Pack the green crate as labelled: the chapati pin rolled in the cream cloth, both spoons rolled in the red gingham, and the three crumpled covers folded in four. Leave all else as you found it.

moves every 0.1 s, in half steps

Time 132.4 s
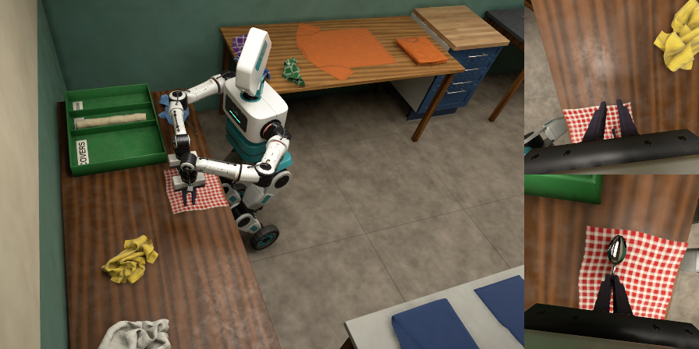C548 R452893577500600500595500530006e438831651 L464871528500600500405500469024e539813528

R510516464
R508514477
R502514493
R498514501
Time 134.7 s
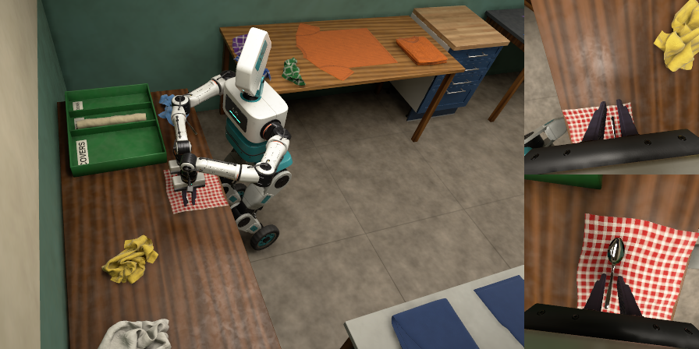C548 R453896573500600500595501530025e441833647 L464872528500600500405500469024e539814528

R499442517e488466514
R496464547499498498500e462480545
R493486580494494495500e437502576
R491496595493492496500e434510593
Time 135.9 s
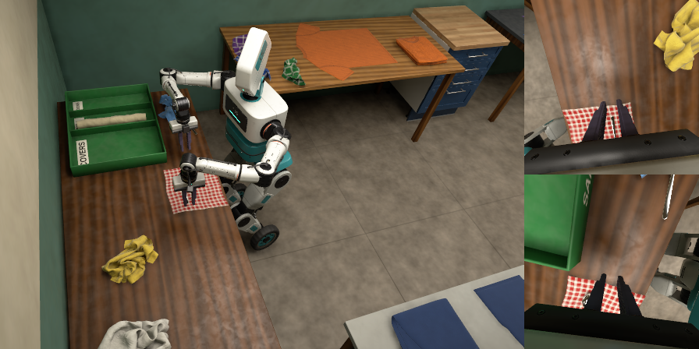C548 R449885626506599487590500543025e419834704 L464872528500600500405500469024e539813528

R492496597494492495500
R492496597494492495500e526494620
R494496596494492495500e537496622
R493494594495492497500e548498617
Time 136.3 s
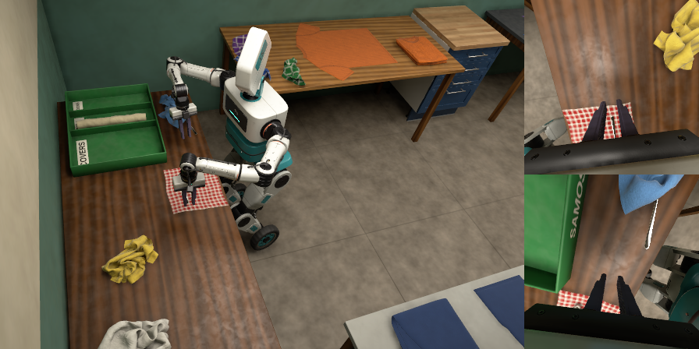C548 R447884648510598482587500549025e425834732 L464872528500600500405500469024e539814528

R493496594495492497500e562492615
R492494597494492495500
R493496594494494495500
R497506578
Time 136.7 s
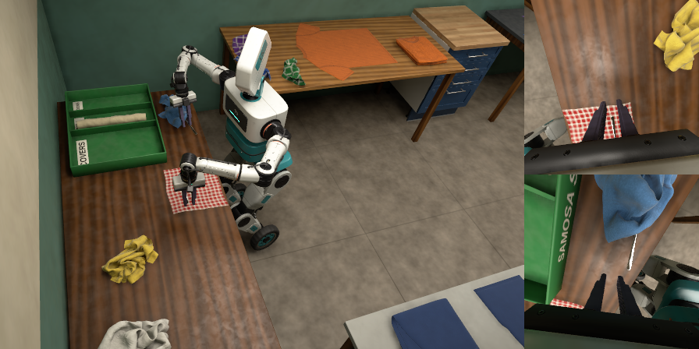C548 R446883669513597478585501553025e442831758 L464872528500600500405500469024e539813528

R498514563
R500518556502498499500
R500518556
R500516556
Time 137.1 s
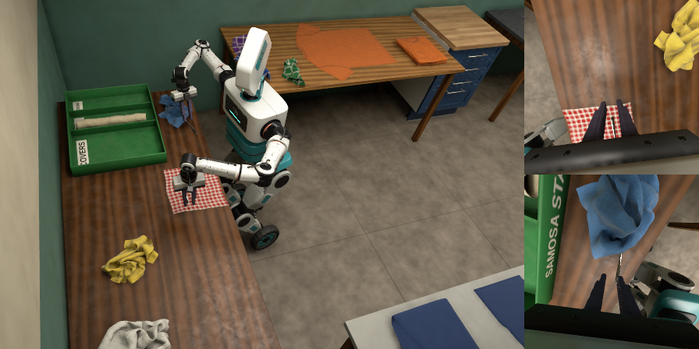C548 R446886682514597478584500554025e457828769 L464872528500600500405500469024e539813528

R501516552
R501510531
hold
hold
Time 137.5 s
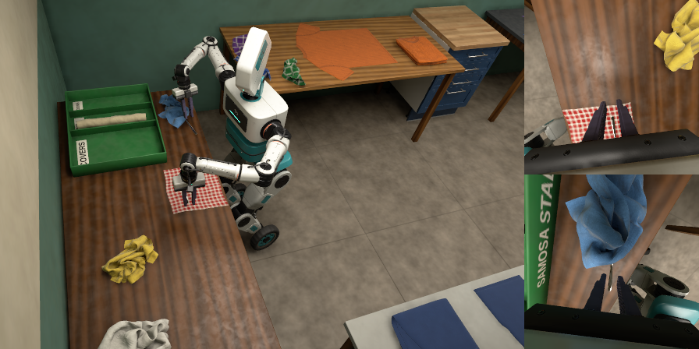C548 R446888690514597478584500554025e466826773 L464872528500600500405500469024e539813528

hold
R501516498500498500500e495506497
R504534493500494500500e488510495
R507538488500492500500
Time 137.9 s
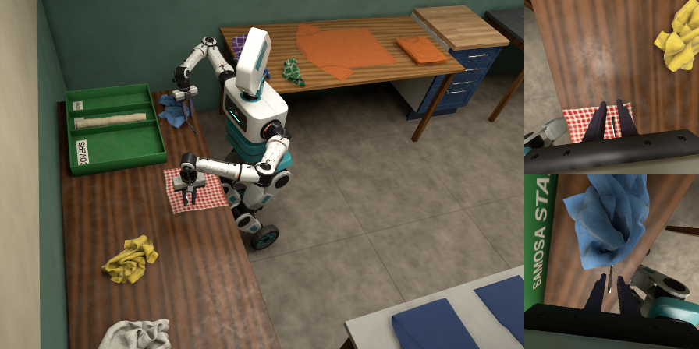C548 R446892689515597479583500556025e465827773 L464872528500600500405500469024e539814528

R507534488500494500500
R505520494
R500506500
hold
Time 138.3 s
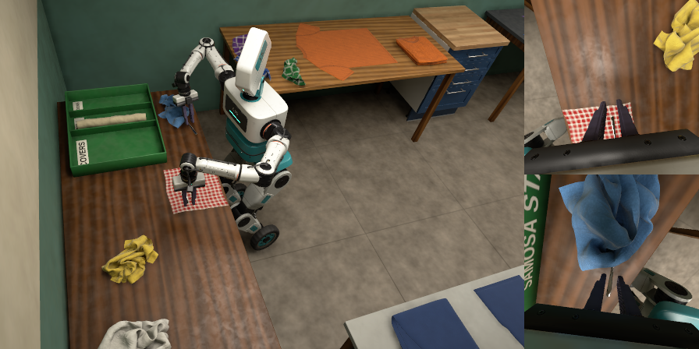C548 R447897687515597479581500558025e462827772 L464872528500600500405500469024e539813528

hold
R501510498
R503518495
R505522494
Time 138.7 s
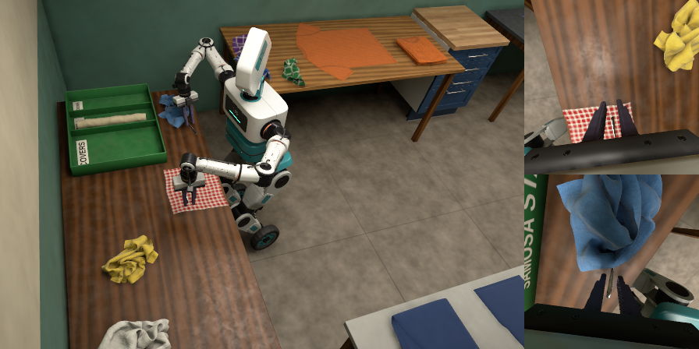C548 R447899687515597479581500558025e462827772 L464872528500600500405500469024e539813528

R503520497
R501512498
hold
hold
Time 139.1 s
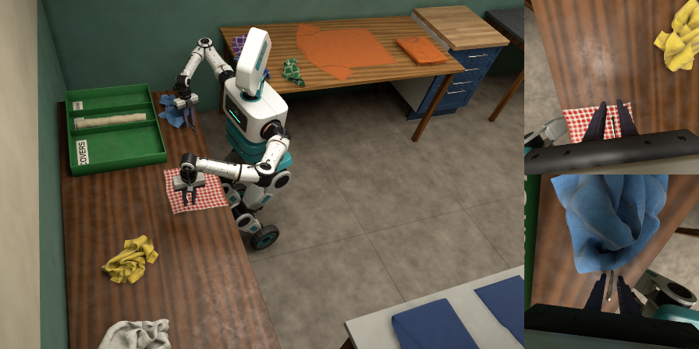C548 R448902686515597479581500558025e461828771 L464872528500600500405500469024e539813528

hold
R500500500500498500490
hold
hold
hold
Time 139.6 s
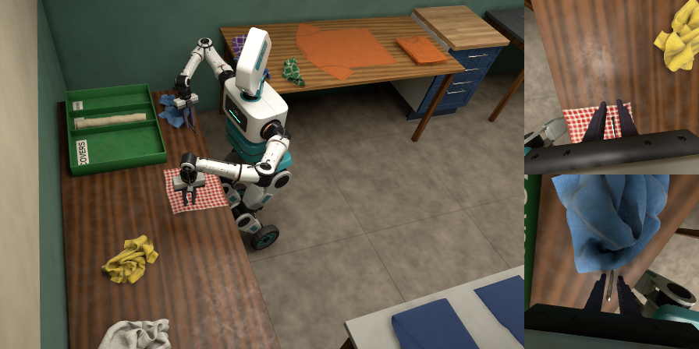C548 R448902686515597479581500559025e461828771 L464872528500600500405500469024e539813528

hold
hold
R500500500500500500484
hold
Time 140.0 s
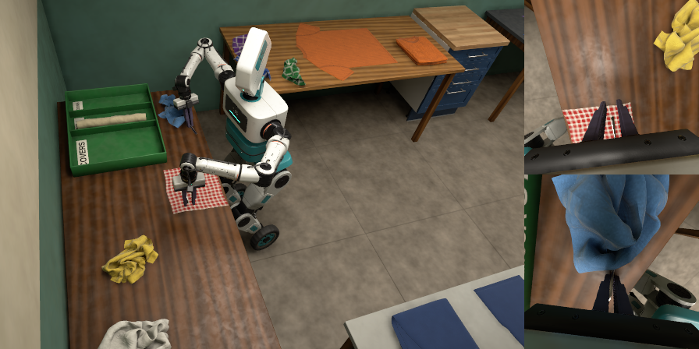C548 R448902686515597479581500559008e461828771 L464872528500600500405500469024e539813528

hold
hold
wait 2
R502498493501504498500
R502498487505506494500
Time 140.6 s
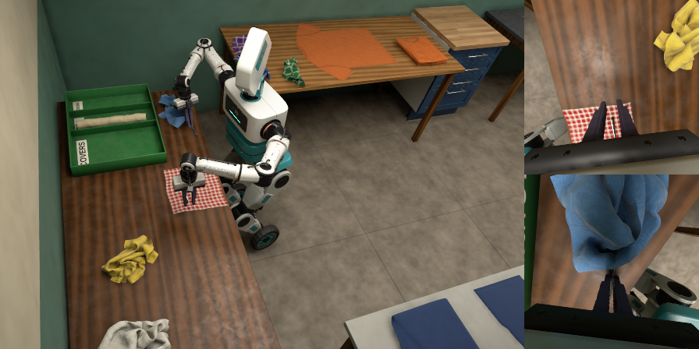C548 R448901685516597480582498558007e460828771 L464872528500600500405500469024e539813528

R504498484506504492500
R504496484506504492500
R504496480505504494500
R504498478503504497500
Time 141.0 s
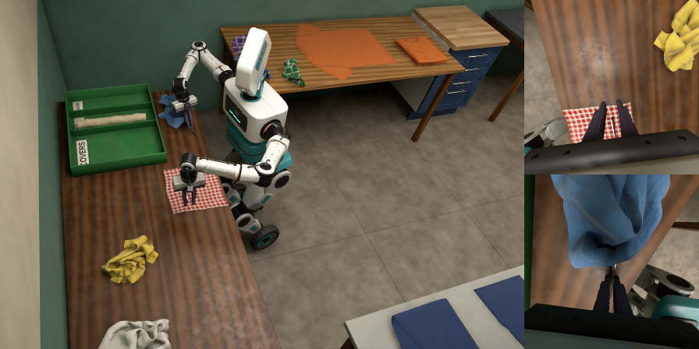C548 R449901681521596483583492555007e452831766 L464872528500600500405500469024e539813528

R506498477501506498500
R505498475501506496500
R505498475501506496500
R505498475503506497500
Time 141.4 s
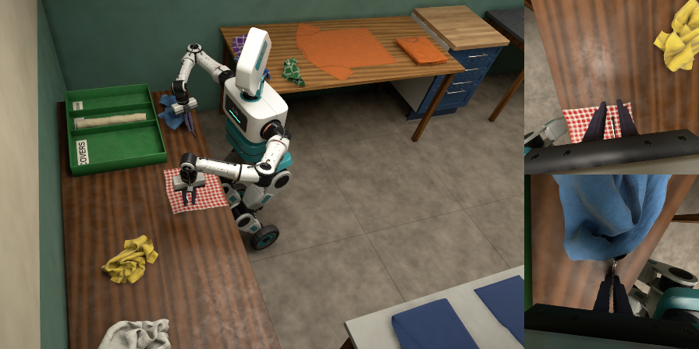C548 R450900676523596483586489550007e447833762 L464872528500600500405500469024e539813528

R503498476503504497500
R503498476501504498500
R505498475499506498500
R507498475
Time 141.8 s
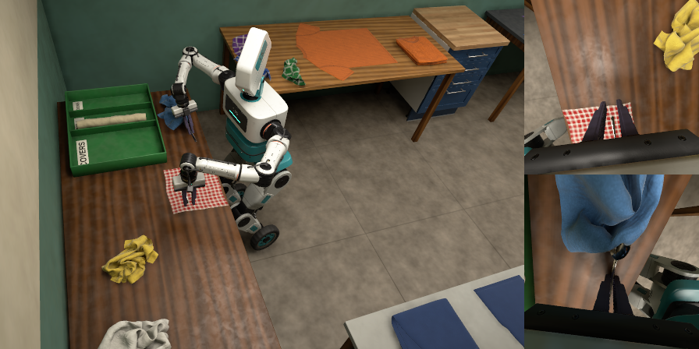C548 R451900670524596483587487547007e442835757 L464872528500600500405500469024e539813528

R506498473499502502500
R504498474499504502500
R504498474
R504498472501504502500
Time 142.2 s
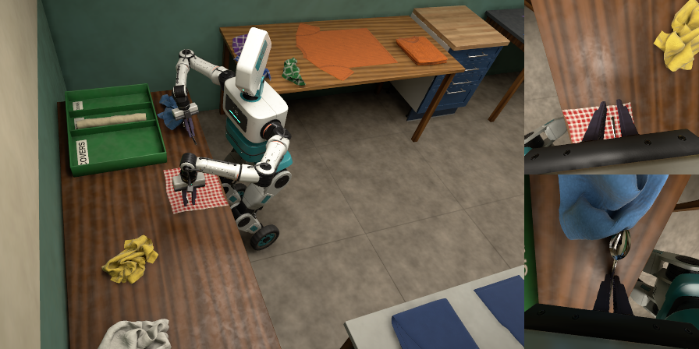C548 R452900664522596482588488545007e437837752 L464872528500600500405500469024e539813528

R506498473501504502500
R506498473499504502500
R506498473
R505498475498504501500
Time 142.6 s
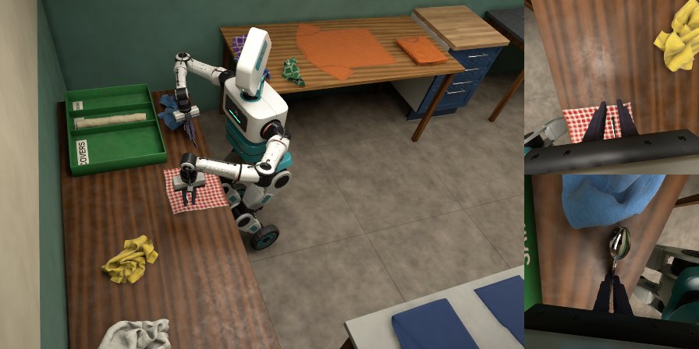C548 R454899658520596481590489543007e433838746 L464872528500600500405500469024e539813528

R502500485
R501500496
hold
hold
R494486475499504504500
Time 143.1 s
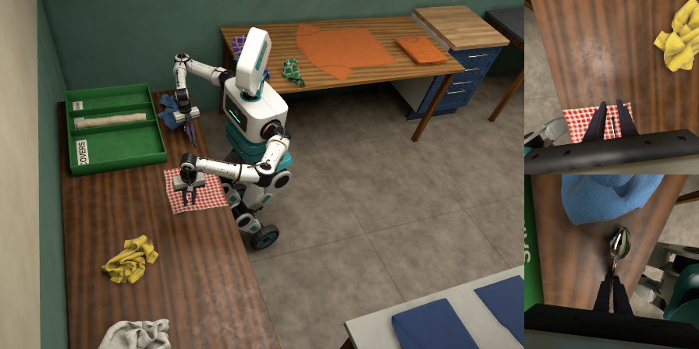C548 R454899656520596480591490541007e432839744 L464872528500600500405500469024e539813528

R489474449499508509500
R488468439499508509500
R488468439496510507500e471488440
R486468441496510507500
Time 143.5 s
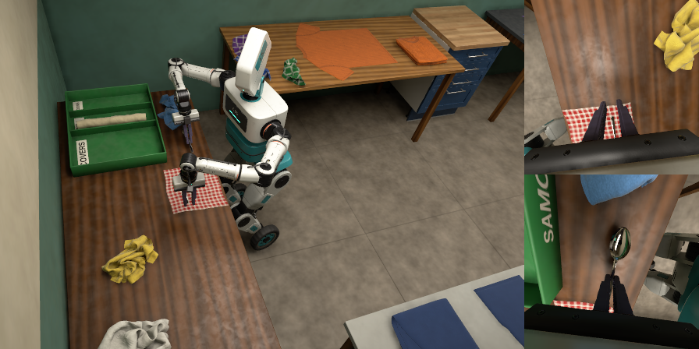C548 R451892643512597477594497535007e425838732 L464872528500600500405500469024e539813528

R488470439496508507500
R496484424497506505500
R504496409499502502500
R506502402
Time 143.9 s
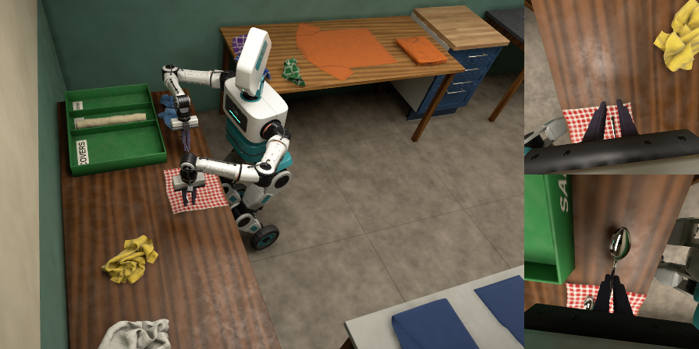C548 R450889625508597476595500532007e420837713 L464872528500600500405500469024e539813528

R506504402
R506504402
R506502402
R506502402e514492408
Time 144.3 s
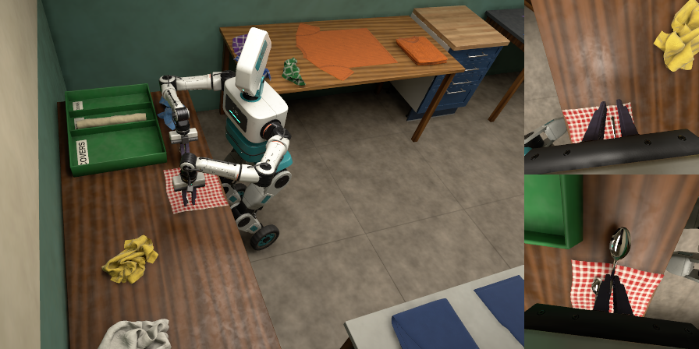C548 R452890603509597476595499532007e420838691 L464872528500600500405500469024e539813528

R504502403e518490415
R504502403
R506504402
R505504400
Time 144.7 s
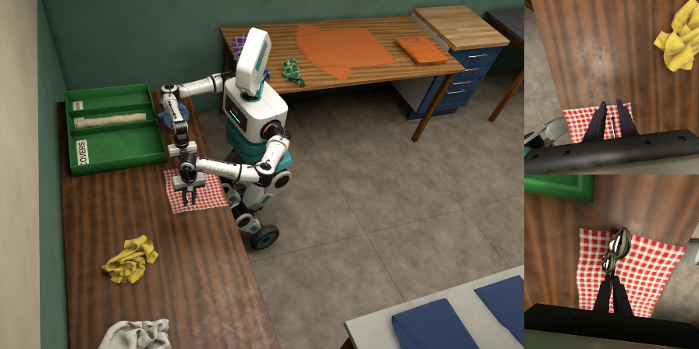C548 R453890581509597477595499532007e425836671 L464872528500600500405500469024e539814528

R503502407
R502500445
R499500484
hold
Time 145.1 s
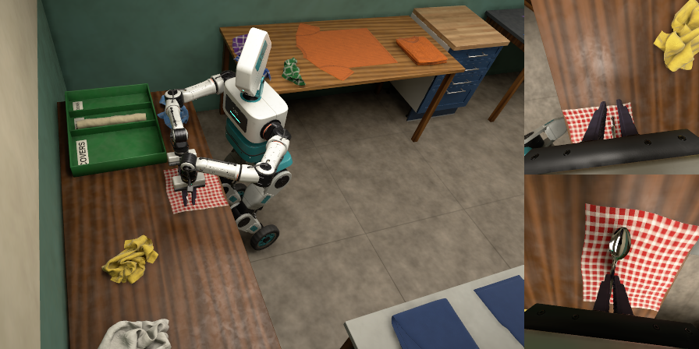C548 R453891571508597476595500532007e431836660 L464872528500600500405500469024e539814528

R498500501
R499502498
R501512496
R502524493
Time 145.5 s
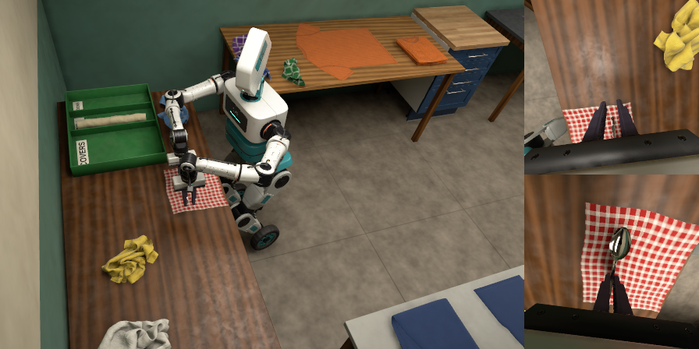C548 R453892570508597476595500532007e431836660 L464872528500600500405500469024e539814528

R504530493
R504528493
R501518496
hold
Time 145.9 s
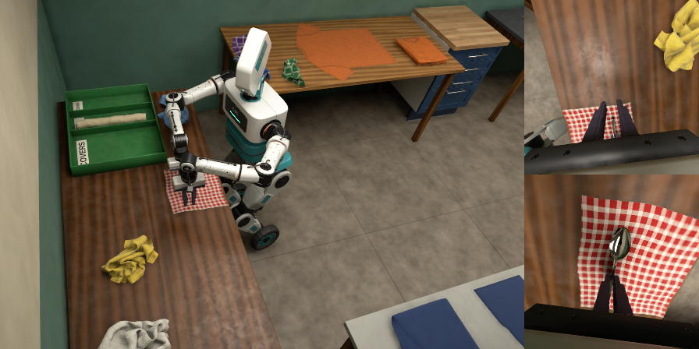C548 R454897569508597476595500532007e433839659 L464872528500600500405500469024e539814528

hold
hold
R500502500
R500508500
R500510500
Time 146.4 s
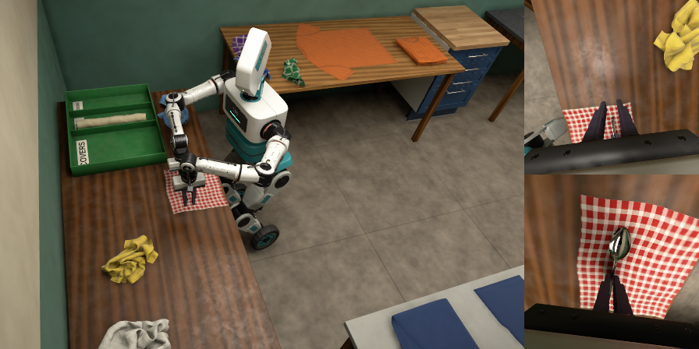C548 R454898569509597476595500532007e433840659 L464872528500600500405500469024e539814528

R500510500
hold
hold
hold
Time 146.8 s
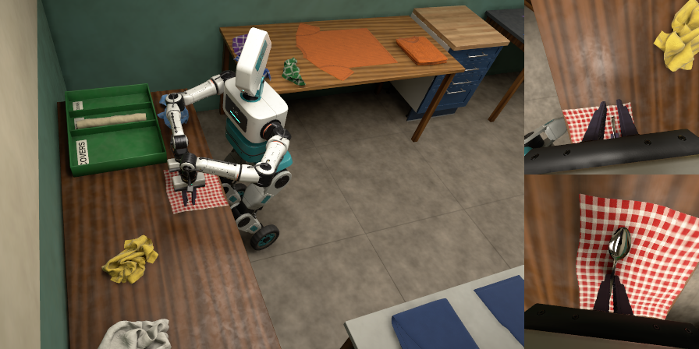C548 R454899569508597475595500532007e433840659 L464872528500600500405500469024e539814528

hold
R500502500500500500516
hold
hold
hold
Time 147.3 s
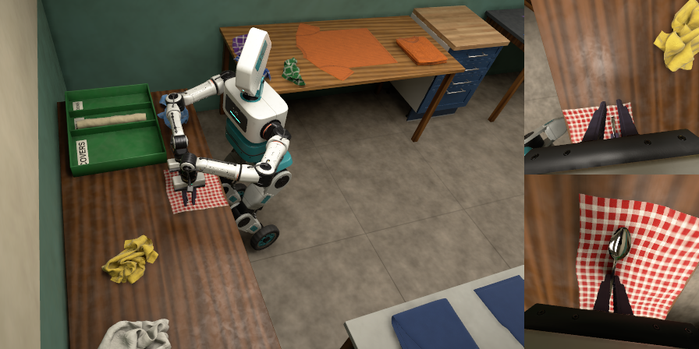C548 R454899569508597475595500532007e433841659 L464872528500600500405500469024e539814528

hold
hold
hold
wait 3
R499486502 L496504501
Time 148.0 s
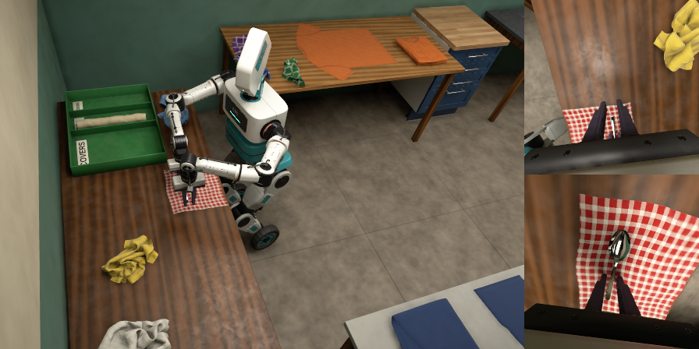C548 R454900569509597475595500532023e433841659 L464872528500600500405500469024e539814528

R497474505e495480504 L495506504
R498470507 L495508504
R498470507 L495508504
R497470505 L495508504
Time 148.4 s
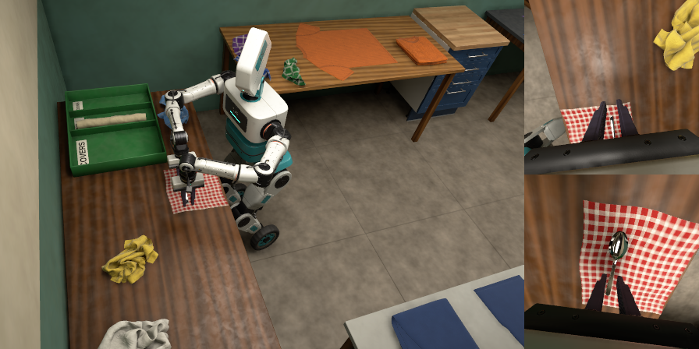C548 R453893570508597475595500532023e431837660 L463873528500600500405500469024e538814528

R492474509502500501500 L491510505
R467486535509500503500 L477524515
R440496564516502505500 L463538524
R429502576521502506500 L456544528
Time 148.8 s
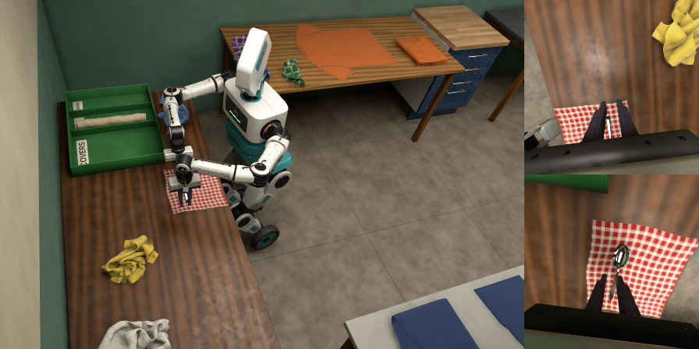C548 R446890578506598482595500531023e429834664 L458878532500600500405501469024e533816529

R429504576523502508500e483480532 L457544530500502500500
R429502576523502508500 L458544527
R434502570521502506500 L461542524
R461514543514500504500 L476540516
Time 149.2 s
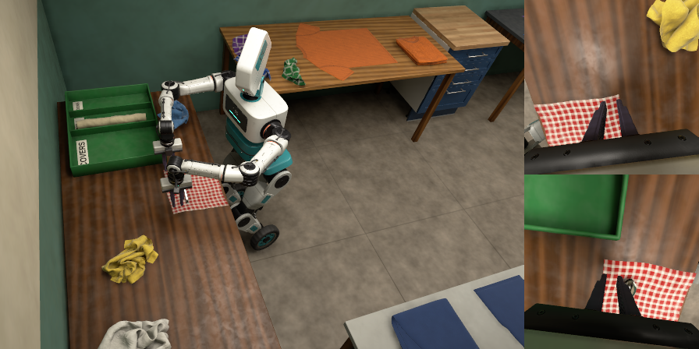C548 R431890595501600498595500530023e425831671 L449888538501600500405501470024e524820533

R488524514 L491536505499500502500
R500528500 L502532499
R502526499 L502530499
R502516499 L500518500
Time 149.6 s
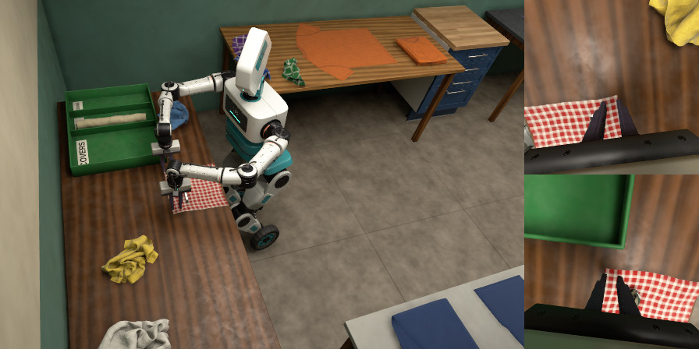C548 R429896597500600500595500530023e425833671 L448896538500600500405500470024e523824533

hold
R500500500 L500500500
R500500500
R500504500 L500504500
R500516500 L501518502
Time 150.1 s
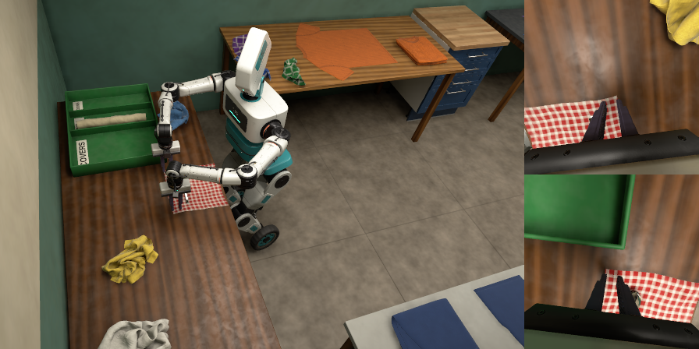C548 R429897597500600500595500530023e425834671 L448897538500600500405500470024e523825533

R500528500 L501530504e498506501
R500524500 L501526502
R500514500 L498512501
R500508500 L500508500
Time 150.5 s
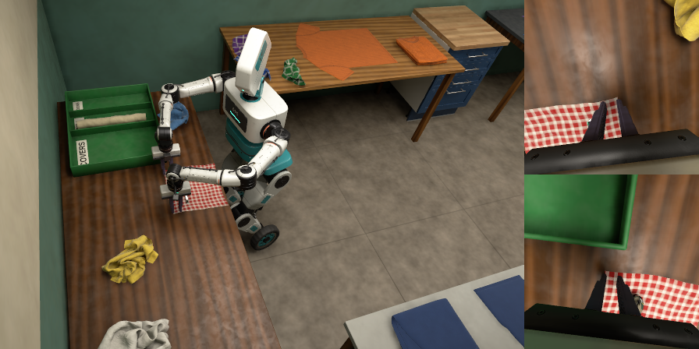C548 R429902597500600500595500530023e425837671 L448902539500600500405500470024e523826533

R500508500 L500508500
R500506500 L500506500
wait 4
L500504500
hold
hold
R500504500500500500493 L500504500500500500492
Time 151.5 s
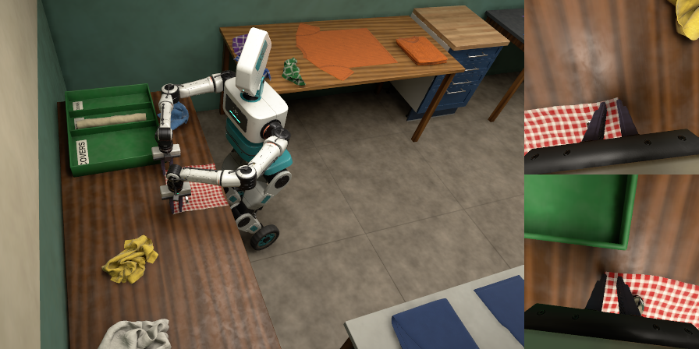C548 R429902597499600500595500530023e425837671 L448903539500600500405500470024e523826533

R502504499500500500490 L502504501500500500490
R504504501499500498490 L505504503502500499490
R507504502 L507504502502500499492
R509504503 L507504502
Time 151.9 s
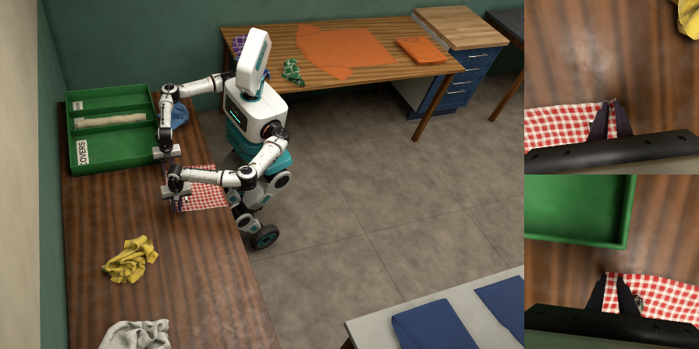C548 R430902597500600500595500530023e425837672 L449903539500600500405500470014e523827532

R509504503 L509504501500500500493
R507504504502500499491 L509504501500500500493
R507504504502500499493 L507504502500500500495
R507504502500500500493
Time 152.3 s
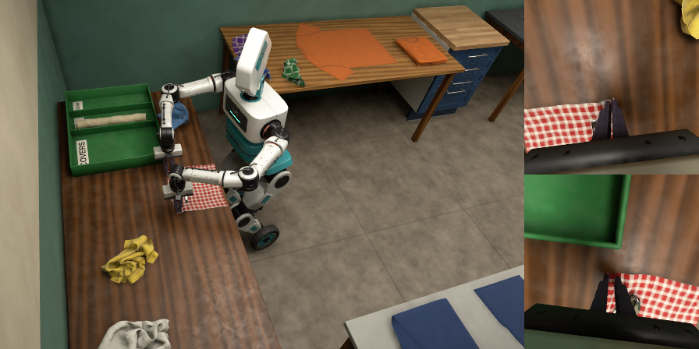C548 R432902597500600500595500530013e425837672 L450903540499600500405499470004e525826531

R502504501500500500493
hold
R500504500502502499495
hold
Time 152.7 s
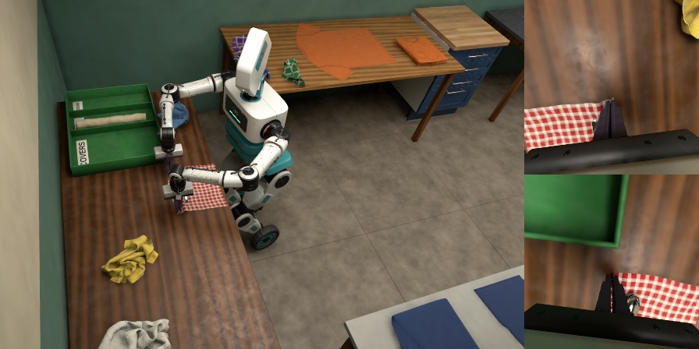C548 R432902597499600500595501530003e425837672 L451903540499600500405499470002e525826531

R501504502500500500500 L502504499
hold
hold
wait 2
R501496502 L502496499
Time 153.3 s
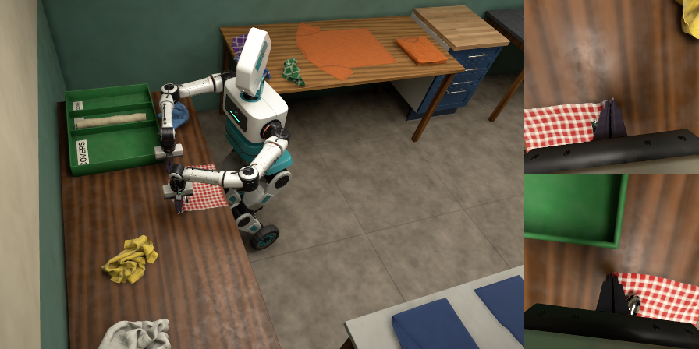C548 R432902597499600500595501530001e425837672 L451903540499600500405499470002e525826531

R502490501 L502488501
R504486501 L502482501
R507484502e499486502 L502480501
R509482503499500504500e497482505 L507480502499500502500
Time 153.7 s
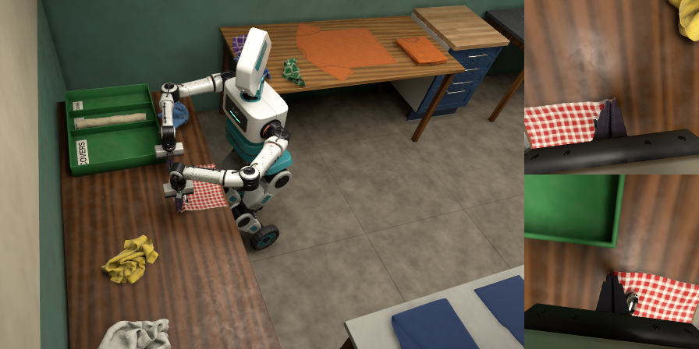C548 R433900598499600500595501530001e425836672 L451899540500600500405500470002e526825531

R510480505497500509500 L511482503496500507500
R512480505497500509500 L513480502497500511500
R512480505497500509500 L512480505497500511500
R516486505499500509500 L514486504497500511500
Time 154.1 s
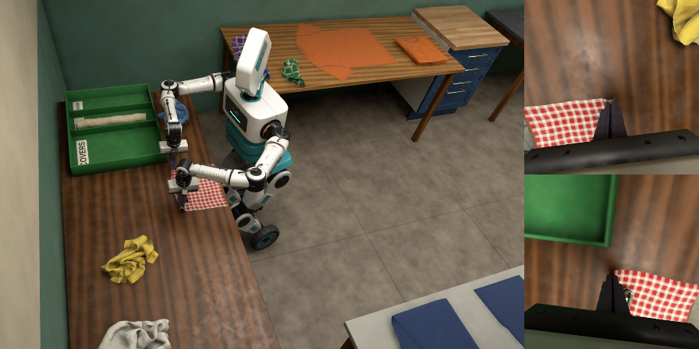C548 R436895599492600497595508530001e424832674 L454895541492600498405492470002e533823528

R518490505499500511500 L518490505497500509500
R520492504497500511500 L520490504497500509500
R519492507497500511500 L519492507497500511500
R517498507497500511500 L519498507497500511500
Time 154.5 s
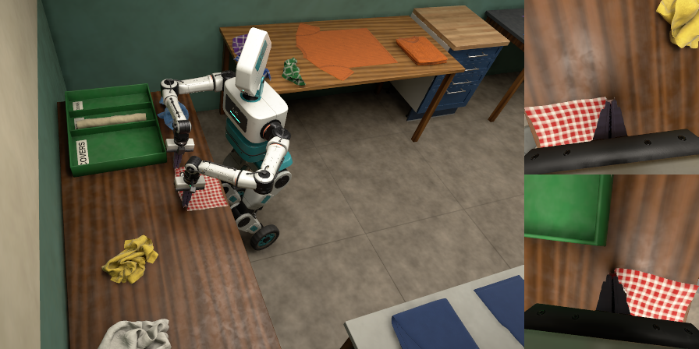C548 R440893600484599495594517529001e424830673 L458893542484599495406483470002e541823525

R518504505495500512500 L518504505497500511500e539496492
R518506505495500512500 L518508505495500512500e539500492
R519506507497500511500 L519506507495500512500e539506492
R516508505498500513500 L516508505497500511500
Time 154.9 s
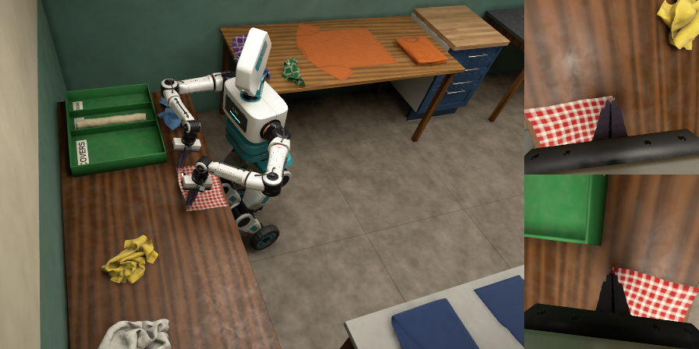C548 R444894601475596492592527529001e425830672 L462894543475596492408473471002e550823524

R514510504496500514500 L514512504498500513500
R514512504496500514500 L514512504496500514500
R514510504497500511500 L514510504495500512500
R507506504498500507500 L507506502498500507500
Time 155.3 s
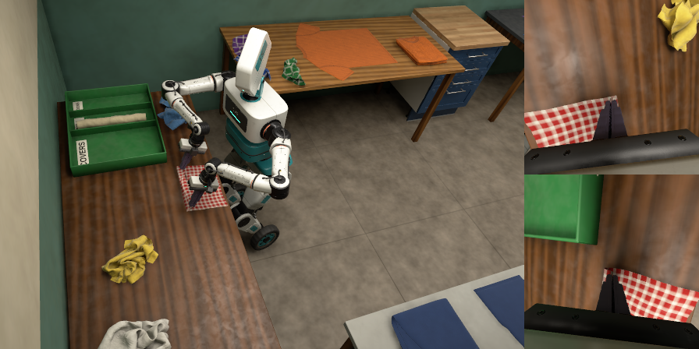C548 R447896602465593489589537528001e426830669 L465896544465593489411463472002e558825523

hold
L500500500
hold
hold
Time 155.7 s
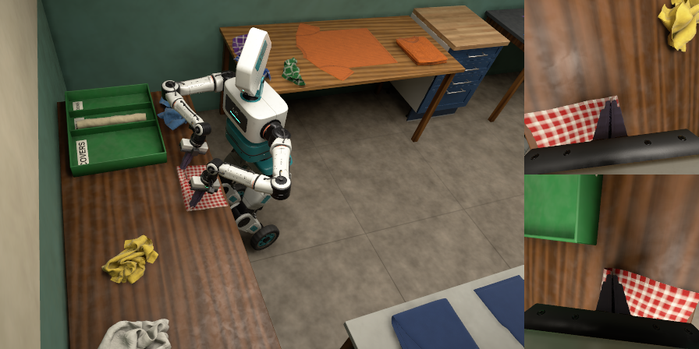C548 R447897602464593489588538528001e426830669 L466897544464593489412463472002e558826523

hold
R504502501500500500512 L502500501500500500512
R507502502500500500516 L507502502500500500516
R509502503501500498500 L509502503499500498500
R511502503501500496510 L509502503501500496520
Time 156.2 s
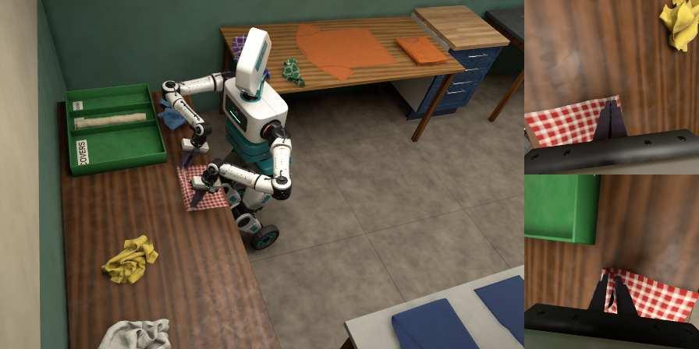C548 R449897603465593489589537528017e426831669 L467897545465593489411463472010e559826523

R509502503501500496500 L509502503
R509502503503500495500 L509502503501500496500
R514502504502500493500 L514502504502500493500
R516502504503500491504 L516502504503500491504
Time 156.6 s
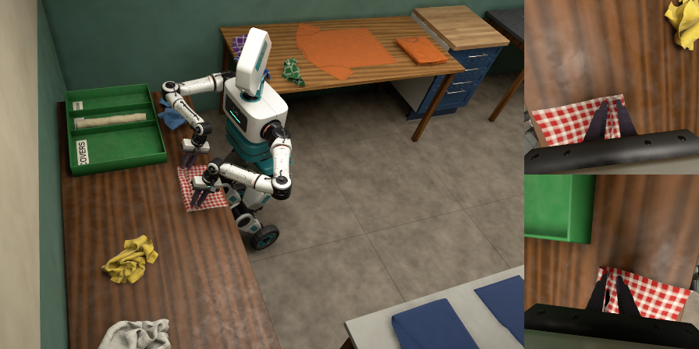C548 R451897603469594490590533528022e426832669 L469897546469594490410467472022e559826523

R516502505503500491500 L516502505503500489500
R516500505503500491500 L516500505503500489500
R514492504503500489500 L514492504505500488500
R511484503503500489500 L511484503505500488500
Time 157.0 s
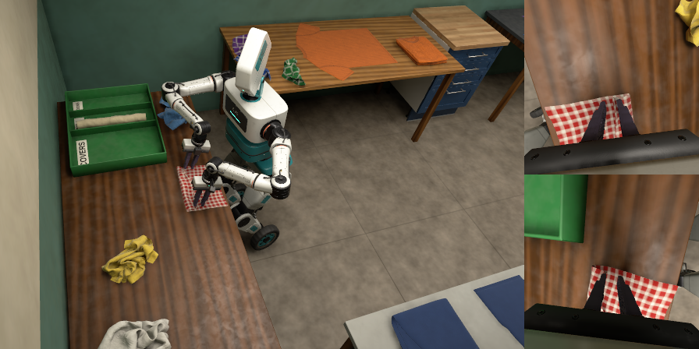C548 R455897604476597493592525529026e426832670 L473897547477597493407476471026e558825523

R511480503503500489500 L509480503503500491500
R512476505505500488503 L512478505503500491503
R519464507505500488500e500480500 L521464506504500486500e496494499
R526452509504500486500 L528452508504500486500e495474504
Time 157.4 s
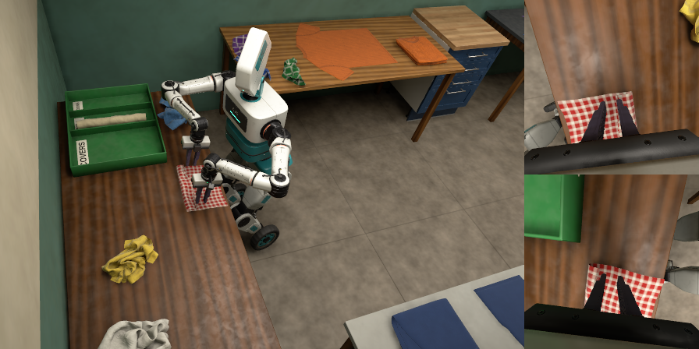C548 R458891606485599496594515530026e425830670 L476891548485599496406485470026e556823523

R530444510504500486500 L530446510504500486500e497466505
R530444510504500486500 L530444510504500484500e497470505
R531444507504500486500e504458499 L530444510504500484500
R528450508504500486500e504454501 L528448510504500486500
